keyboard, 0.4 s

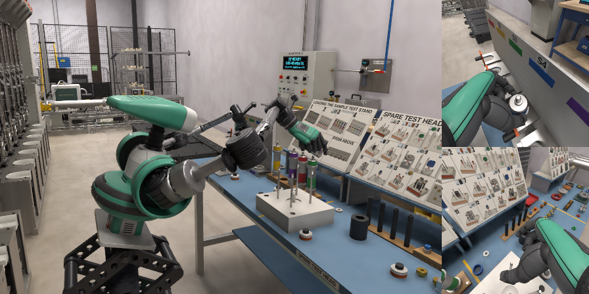R 348 327 1234, 34 86 38, 75 0 -67, 51, tips 15 1 125, 15 92 125, 6 43 74, -10 40 66, -21 39 59. L 173 414 1860, 54 84 12, 23 -1 -97, 23, tips 16 -20 124, 15 -71 126, 6 -45 62, -10 -43 56, -22 -42 51. Base. Camera 1407, 0 25 97, 100 0 0

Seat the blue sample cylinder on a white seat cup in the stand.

L> a8 r17 s3 z14 thumb -1 12 0 index 0 -12 0 middle 0 1 5 ring 0 2 4 little 0 1 3
